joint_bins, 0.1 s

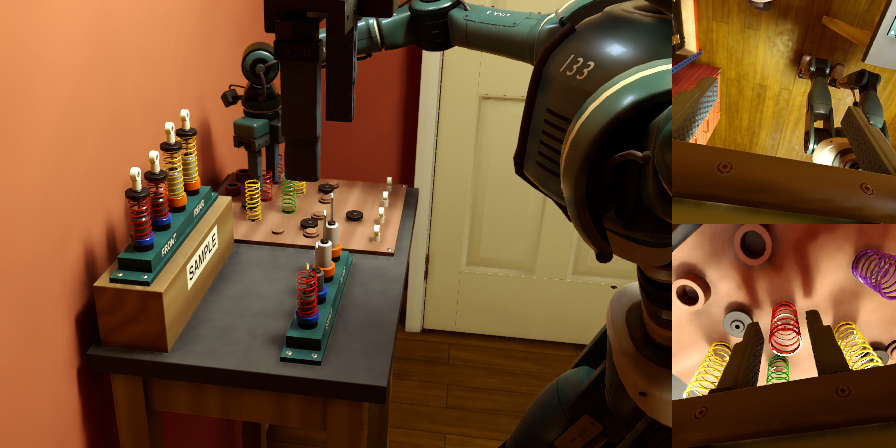R joints 92 43 -109 60 -80 75 -146, 575 -365 40, 0 -1 -100, -31 -95 1, 39. L joints 1 121 31 104 130 -108 29, 316 366 388, 0 0 -100, 0 -100 0, 110. Torso joints 405. Base. Camera 218 835 547, 17 -89 -43, -98 -19 1

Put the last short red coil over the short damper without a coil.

128 128 128 128 128 128 128 53 128 128 128 128 128 128 128 255 128 128 128 128
